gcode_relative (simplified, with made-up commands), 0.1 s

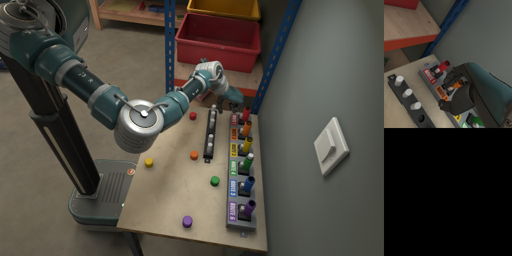R 609 -12 148, 1 -1 -100, 95 31 1, 38, tips 15 20 124, 24 73 125, 6 73 126, -10 40 66, -22 39 60. Base. Camera 442 -678 786, 4 66 -75, 100 2 7

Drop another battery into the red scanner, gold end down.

G91 G1 X-7.7 Y20.2 Z-9.1 A0.2 B0.5 C1.0 S37.8
